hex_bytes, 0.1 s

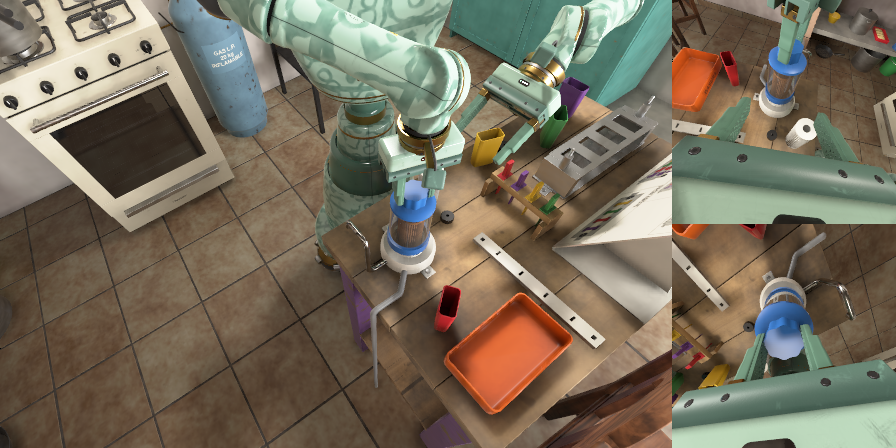R 82 486 372, -1 100 0, -97 -1 -26, 42. L 201 468 459, -67 56 -48, -58 0 82, 82. Base. Camera 682, -8 83 55, 100 10 0

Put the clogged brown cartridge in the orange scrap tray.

808802729800800800B3E800800800800800800412800800800
